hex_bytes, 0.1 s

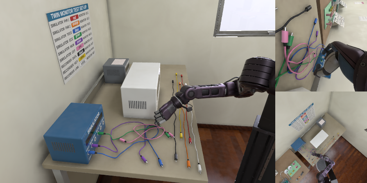R 66 576 726, -70 65 30, -39 0 -92, 23, tips 14 15 90, 13 64 91, 5 36 62, -9 34 55, -18 33 50. Base. Camera 666, -2 49 87, 100 4 0

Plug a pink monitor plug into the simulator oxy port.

7698EA8AF84380483DB98800800800800800800800800800800800800800800800800800800
